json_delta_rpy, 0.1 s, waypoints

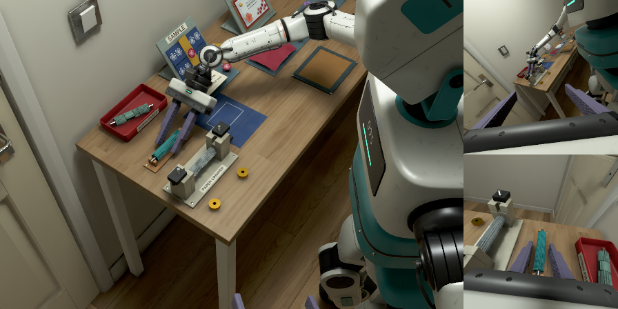R 572 -274 846, 44 65 -62, 82 -57 0, 43. L 317 251 1059, 23 -90 -37, -95 -12 -30, 128. Base. Camera 384 616 1956, 1 -61 -79, -100 -2 0

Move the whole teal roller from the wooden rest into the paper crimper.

{"right": {"position": {"x": 0.0, "y": -0.1, "z": 0.4}, "rotation": {"roll": 0.1, "pitch": 0.2, "yaw": -0.3}, "grip": 0.02}, "left": {"position": {"x": 0.0, "y": -0.1, "z": 0.0}}, "base": {"forward": -0.5, "left": 0.1, "turn_left": 0.0}}
